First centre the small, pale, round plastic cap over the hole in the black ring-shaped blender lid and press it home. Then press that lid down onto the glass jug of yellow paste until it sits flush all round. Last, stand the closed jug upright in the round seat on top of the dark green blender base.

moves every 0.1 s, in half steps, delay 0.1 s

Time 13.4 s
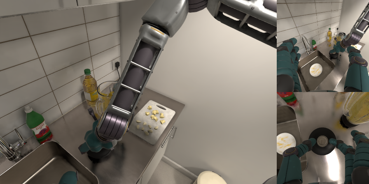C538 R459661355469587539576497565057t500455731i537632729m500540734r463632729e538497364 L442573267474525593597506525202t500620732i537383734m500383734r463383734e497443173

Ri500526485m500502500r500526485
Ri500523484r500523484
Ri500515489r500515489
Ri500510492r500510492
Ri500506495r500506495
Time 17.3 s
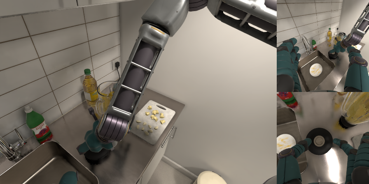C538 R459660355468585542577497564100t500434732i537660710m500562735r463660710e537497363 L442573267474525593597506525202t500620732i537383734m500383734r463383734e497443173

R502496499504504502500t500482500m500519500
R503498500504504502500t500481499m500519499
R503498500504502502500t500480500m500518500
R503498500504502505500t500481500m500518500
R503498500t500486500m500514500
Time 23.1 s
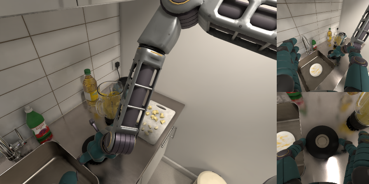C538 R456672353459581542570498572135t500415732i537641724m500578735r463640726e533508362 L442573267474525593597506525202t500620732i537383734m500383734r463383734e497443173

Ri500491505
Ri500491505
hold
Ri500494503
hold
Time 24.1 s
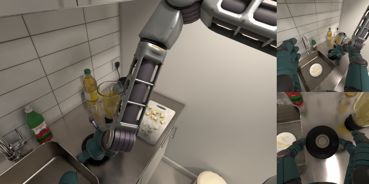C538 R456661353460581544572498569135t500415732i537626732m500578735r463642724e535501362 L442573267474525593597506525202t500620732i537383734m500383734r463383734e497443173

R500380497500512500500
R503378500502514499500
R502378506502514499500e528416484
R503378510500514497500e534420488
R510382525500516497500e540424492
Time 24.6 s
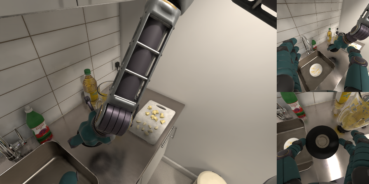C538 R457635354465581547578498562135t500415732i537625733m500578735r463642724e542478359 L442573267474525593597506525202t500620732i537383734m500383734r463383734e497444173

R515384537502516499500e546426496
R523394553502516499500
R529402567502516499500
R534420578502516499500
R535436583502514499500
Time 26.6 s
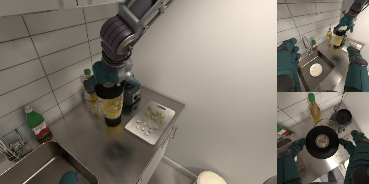C538 R471604397481586546589496545135t500415732i537624733m500578735r463642724e573457370 L442573267474525593597506525202t500620732i537383734m500383734r463383734e497443173

R506510560493500498500
R497518544497500500500
R492522530
R492522525
R492514522501500502500
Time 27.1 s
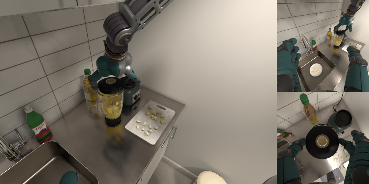C538 R470610409482589543589497545135t500415732i537624733m500578735r463642724e574462375 L442573267474525593597506525202t500620732i537383734m500383734r463383734e497443173

R493506519
R494500518
R496500517
R499504511503500503500
R503508503505500503500
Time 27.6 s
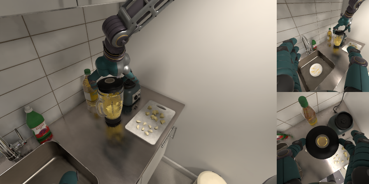C538 R468612412481588543589497545135t500415732i537624733m500578735r463642724e572465377 L442572267474525593597506525202t500620732i537383734m500383734r463383734e497443173

R506514498509500505500
R508516494514500507500
R509516490516500507500
R508512488515500508500
R508506494509500505500
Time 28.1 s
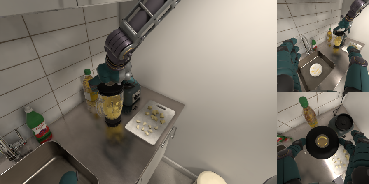C538 R469616410476581553590497544135t500415732i537624733m500578735r463642724e569465374 L442573267474525593597506525202t500620732i537383734m500383734r463383734e497443173

R505500496
hold
hold
hold
hold
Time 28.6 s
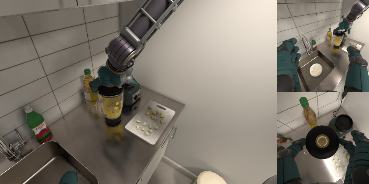C538 R469616410476581553590497544135t500415732i537624733m500578735r463642724e568465374 L442573267474525593597506525202t500620732i537383734m500383734r463383734e497443173

hold
R504496499
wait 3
R504498502t500510501m500485500
R504500502t500499500m500500501
Rm500501500
Rt500499500m500501500
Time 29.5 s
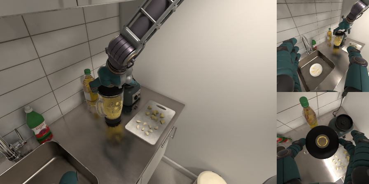C538 R469616410476581553589497545138t500414732i537624733m500580735r463642724e568466374 L442573267474525593597506525202t500620732i537383734m500383734r463383734e497443173

R504492499t500498500m500501499
R504484499t500497500m500502500
R503470500t500491500i500516491m500510500r500509494
R503458500t500491500i500522488m500511500r500515489
R503452500i500527483r500515488
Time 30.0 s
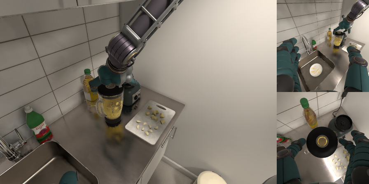C538 R469613410476581554589497545150t500408732i537632729m500586735r463646721e570463373 L442573267474525593597506525202t500620732i537383734m500383734r463383734e497443173

R503454500t500497500i500521486r500510492
R504470502t500500499i500517487r500509492
Rt500502500i500511491
Ri500507494
Rt500501500r500505495
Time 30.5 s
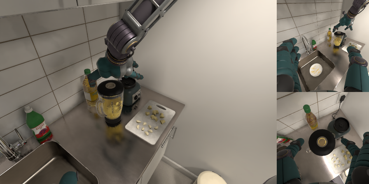C538 R470606410476581553589497545158t500405732i537662708m500591735r463660711e572459372 L442573267474525593597506525202t500620732i537383734m500383734r463383734e497444173

R503498500
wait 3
Rt500502500m500498500r500504496
R503500500t500508500m500492500
R504500499t500511500m500488500
R504500499t500510500m500488500
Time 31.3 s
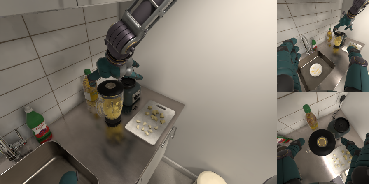C538 R469606410476581553590497544145t500412732i537664706m500584735r463659711e572459372 L442573267474525593597506525202t500620732i537383734m500383734r463383734e497443173

R504500499t500507500m500488500
Rt500505500m500488500
R504500499t500506500m500488500
R503500500501500502500t500507500m500488500
R504502499t500509500m500488500
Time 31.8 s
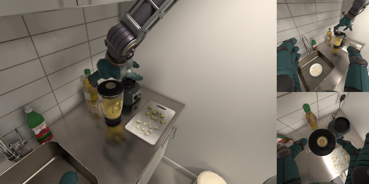C538 R470607409476581554590497544117t500421732i537664706m500566735r463659711e571460372 L442573267474525593597506525202t500620732i537383734m500383734r463383734e497443173

Rt500509500m500488500
R504500499t500509500m500488500
R504500499t500509500m500488500
Rt500511500m500488500
R504500499t500512500m500488500
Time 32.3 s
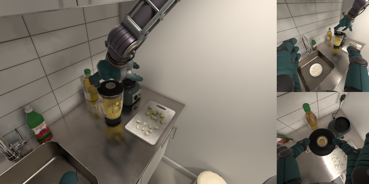C538 R470608409476581554590497544090t500432732i537664706m500550735r463659711e571460372 L442573267474525593597506525202t500620732i537383734m500383734r463383734e497443173

Rt500512500m500495500
Rt500512500m500495500
Rt500512500m500496500
Rt500512500
Rt500507500m500499500
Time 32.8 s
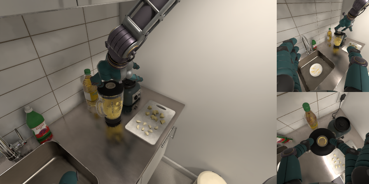C538 R470608409476581554590497544060t500451732i537664706m500539735r463659711e571460372 L442573267474525593597506525202t500620732i537383734m500383734r463383734e497443173

Rt500507498i500496503m500487497r500503497
Rt500502500i500499500m500499500r500505495
Rt500503499m500497499
Rt500511498i500496504m500490497r500503498
Rt500501501i500502499m500504501r500507494
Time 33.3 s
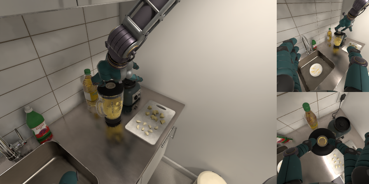C538 R470608409476581554590497544049t500457731i537662707m500534734r463658712e571460372 L442573267474525593597506525202t500620732i537383734m500383734r463383734e497443173

Rt500501500i500501500m500501500r500506495
Rt500498501i500503497m500509502r500504496
hold
Rm500504501
R504500502
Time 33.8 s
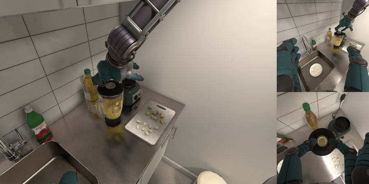C538 R470608409476581554590497544049t500459732i537663707m500537734r463664707e571460372 L442573267474525593597506525202t500620732i537383734m500383734r463383734e497443173

R504504502
R504508502
R503510500
R503508500
R503506500
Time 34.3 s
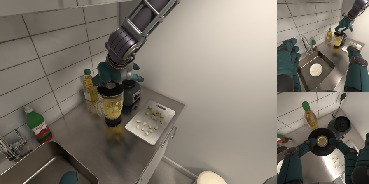C538 R470610409476581554590497544050t500460731i537664706m500538734r463664706e570461372 L442573267474525593597506525202t500620732i537383734m500383734r463383734e497443173

R506508501
R506508501
Rt500499501
hold
hold
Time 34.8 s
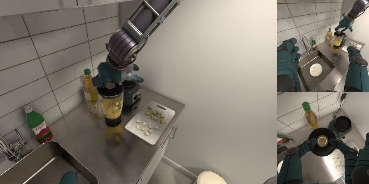C538 R470610409475580554590498544049t500461731i537664706m500538734r463664706e570461372 L442573267474525593597506525202t500620732i537383734m500383734r463383734e497444173

R504492499502506499500t500491501m500506500
R505476496504510499500t500484501m500512500
R501468492507518502500t500478500m500516500
R500470487509522505500t500481500m500518500
R500478487511526507500t500483500m500518500
R500482490511524504500t500484500m500519500
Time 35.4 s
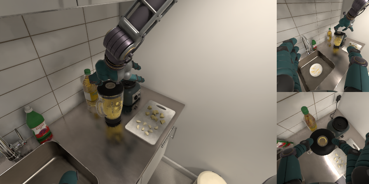C538 R470605407481577561595500530094t500437732i537664706m500559735r463664706e566460368 L442573267474525593597506525202t500620732i537383734m500383734r463383734e497443173

R502484493510520502500t500483500m500518500
R501488494508514504500t500482500m500518500e473516489
R503492497505508503500t500481500m500518500e482516497
Rt500482500m500517500
hold
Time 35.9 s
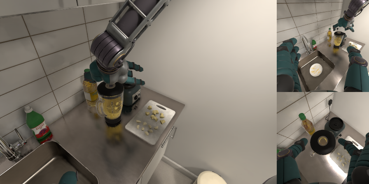C538 R469603406486573567598501519143t500414732i537664706m500585735r463664706e561462365 L442573267474525593597506525202t500620732i537383734m500383734r463383734e497443173

hold
hold
hold
Rt500497500i500497503m500502500r500496503
Rt500490501i500484513m500509501r500484513
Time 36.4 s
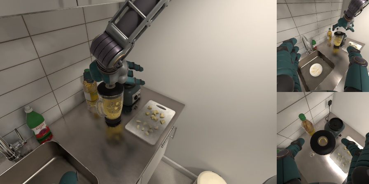C538 R469603406486573567598501520160t500405732i537664707m500593735r463663707e561462365 L442573267474525593597506525202t500620732i537383734m500383734r463383734e497443173

Rt500485501i500468522m500512501r500470521
Rt500480500i500466522m500514501r500465522
Rt500485499i500471515m500512499r500471515
Ri500480508m500511499r500480508
Rt500495499i500489504
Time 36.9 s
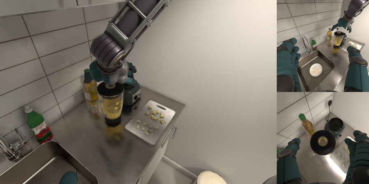C538 R469603406486573567598501520202t500383733i537621733m500613735r463622733e561462365 L442573267474525593597506525202t500620732i537383734m500383734r463383734e497443173

Rt500498500
Rt500501500i500497501m500499500r500497501
R503512500t500508500i500492500m500493500r500492501
R503534500t500512500i500488500m500488500r500487501
R503560503t500510500i500489500m500489500r500488500
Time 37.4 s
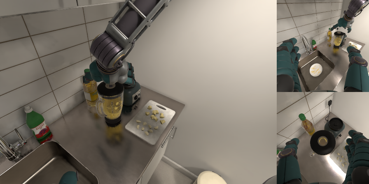C538 R469604406486573567598501520198t500386733i537611735m500611735r463612735e559464366 L442572267474525593597506525202t500620732i537383734m500383734r463383734e497443173

R501576504500500500500t500508499i500489499m500489499r500490499
R501580507t500506499i500489499m500489499r500490499
R504576507t500506500i500490500m500490500r500490500
R502564509t500507500m500495500r500495500
R503552510t500508500m500497500r500497500
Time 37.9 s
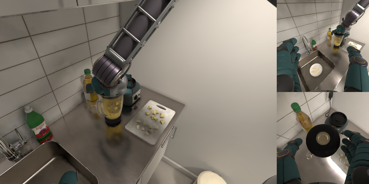C538 R469623408487573567598500519168t500398732i537594734m500594734r463594735e551477368 L442573267474525593597506525202t500620732i537383734m500383734r463383734e497443173

R504540507t500500501i500497500m500497500r500497500
R502528506t500497499i500500499m500499500r500499500
R503516503t500502499i500499500r500499500
Rt500509501i500497501m500497501r500496501
Rt500502500i500500501m500501500r500499500
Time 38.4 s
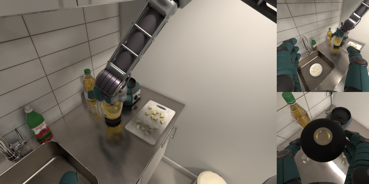C538 R468632409487573567598500519160t500403732i537591735m500591735r463591735e549482369 L442573267474525593597506525202t500620732i537383734m500383734r463383734e497443173

Rt500502500i500501500m500501500r500501500
hold
Rr500501500
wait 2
Rt500504500i500496500m500496500r500497500
Rt500509500i500491500m500491500r500491500
Rt500512500i500488500m500488500r500488500
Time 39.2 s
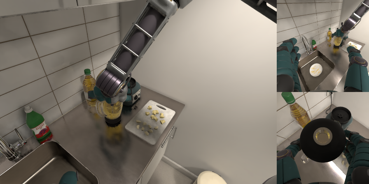C538 R469632409486573567598500520151t500409732i537588735m500588735r463588735e549482369 L442573267474525593597506525202t500620732i537383734m500383734r463383734e497443173

Ri500488500m500488500r500488500
Rt500506500i500488500m500488500r500488500
Rt500493500i500488500m500501500r500488500
Ri500501500r500488500
Rt500506500i500498500m500496500r500499500
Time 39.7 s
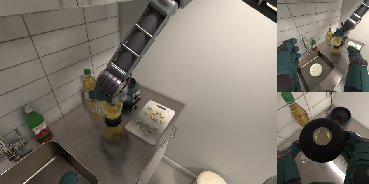C538 R469632409486573567598500520143t500410732i537575735m500581735r463573735e549482369 L442572267474525593597506525202t500620732i537383734m500383734r463383734e497443173

Rt500521500i500492500m500489500r500493500
Rt500533499i500485499m500483500r500487499
Rt500530499i500483499m500483500r500484499
Rt500533498i500479499m500478500r500480499
Rr500480499
hold
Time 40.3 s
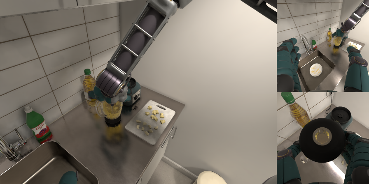C538 R469632409487573567598500520135t500416732i537575734m500579734r463572735e549482369 L442573267474525593597506525202t500620732i537383734m500383734r463383734e497443173

hold
R501474502
R504448505e519476505
R506416513500496503500t500534499i500481500m500480500r500482499
R512394521498494501500
R518378524497490503500
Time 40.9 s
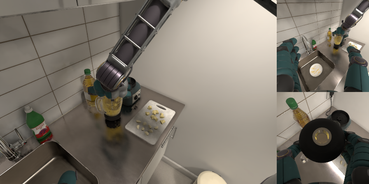C538 R470619412484574566597500523135t500415732i537575735m500578735r463572735e556473370 L442573267475525593597506525202t500620732i537383734m500383734r463383734e497443173

R519378529495488504500
R519386536495488504500
R520396546495488504500
R522406557497488505500
R529416569497486505500
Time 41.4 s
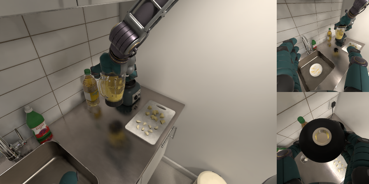C538 R473598421476576560594504533135t500415732i537574735m500578735r463572735e577455371 L442573267474525593597506525202t500620732i537383734m500383734r463383734e497444173

R537432579497486505500
R540444586497488505500
R540460592497488505500
R538470593497488505500
R540478592497490505500e547510528
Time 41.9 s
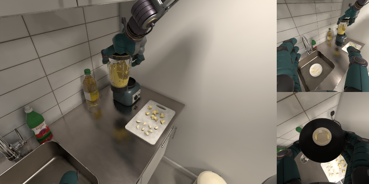C538 R482589442467578554589507544135t500415732i537575735m500578735r463572735e594449375 L442573267474525593597506525202t500620732i537383734m500383734r463383734e497443173

R539482585498490504500
R534484573498492504500
R529484559498494504500
R520484543499496506500
R516484528
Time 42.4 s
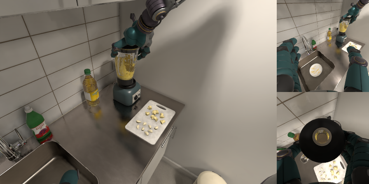C538 R489589460462578549586509550135t500415732i537575735m500578735r463572735e602452380 L442572268474525593597506525202t500620732i537383734m500383734r463383734e497443173

R507484512500498503500
hold
hold
hold
R505486493500502503500
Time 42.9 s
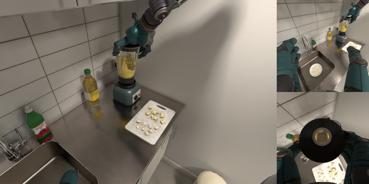C538 R490589462461578549585510551135t500415732i537575735m500578735r463572735e603452380 L442573267474525593597506525202t500620732i537383734m500383734r463383734e497443173

hold
hold
hold
hold
R503486495497500503500
R505490496
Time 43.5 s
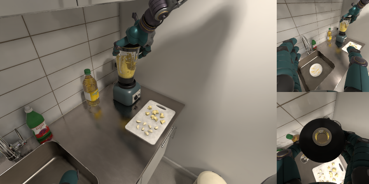C538 R490589462461578549586510551135t500415732i537575735m500578735r463572735e603452380 L442573267474525593597506525202t500620732i537383734m500383734r463383734e497443173

R506494498
R507498499
R506498501
R504498499497500503500
R506498498
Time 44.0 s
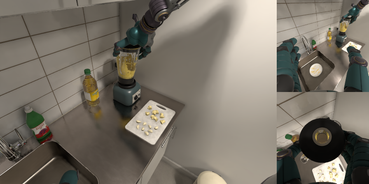C538 R490592464461578548585511551135t500415732i537575735m500578735r463572735e603453381 L442573267474525593597506525202t500620732i537383734m500383734r463383734e497443173

R506498498
R507498499
R507498499498500501500
R506498501
R507494502
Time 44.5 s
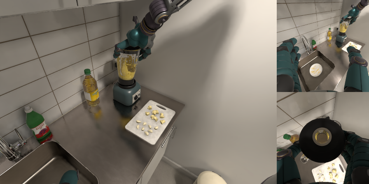C538 R491594465461578548585511551135t500415732i537575735m500578735r463572735e602455382 L442573267474525593597506525202t500620732i537383734m500383734r463383734e497443173

R508490504
R509488505498500501500
R509488505
R509488505
R508488506
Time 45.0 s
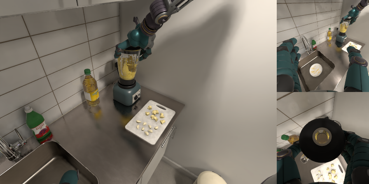C538 R492595468461579548585511551135t500415732i537575735m500578735r463572735e603456383 L442573267474525593597506525202t500620732i537383734m500383734r463383734e497443173

R508488506
R507488505
R508488504
R506492498
R505496493503500500500
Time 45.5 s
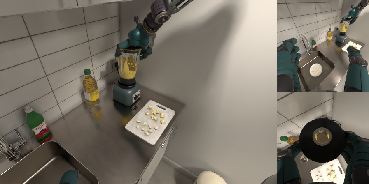C538 R492595469461579547585512551135t500415732i537575735m500578735r463572735e603457384 L442572267474525593597506525202t500620732i537383734m500383734r463383734e497443173

R503498487504500499500
R501494486506500498500
R502492483506500498500
R502492483506500498500
R503492485504500499500
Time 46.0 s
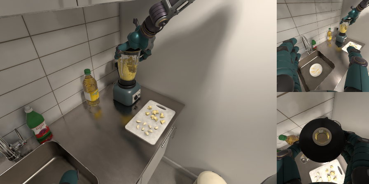C538 R491597467462577551585508551135t500415732i537575735m500578735r463572735e601457383 L442573267474525593597506525202t500620732i537383734m500383734r463383734e497443173

R502492483504500499500
R500492484504500499500
R499494483504500499500
R499494483504500499500
R500492482504500499500
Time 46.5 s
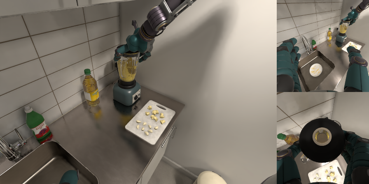C538 R491599465463576554585505552135t500415732i537575735m500578735r463572735e599458384 L442573267474525593597506525202t500620732i537383734m500383734r463383734e497443173

R500492482503500497500
R500492484502500499500
R500494484503500500500
R503496487
R501496489
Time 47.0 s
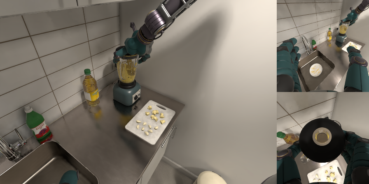C538 R489600462464574557586502552135t500415732i537575735m500578735r463572735e598458384 L442573267474525593597506525202t500620732i537383734m500383734r463383734e497443173

R504500492500500500500
R504504492
R505508493
R505488496498500501500
R506488498
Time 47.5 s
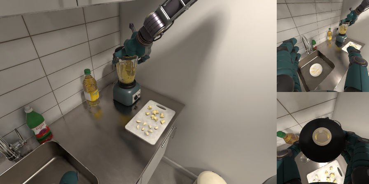C538 R489600461465574558585500552135t500415732i537575735m500578735r463572735e597459384 L442573267474525593597506525202t500620732i537383734m500383734r463383734e497444173

hold
hold
hold
hold
R503502497t500524500i500487500m500486500r500488500
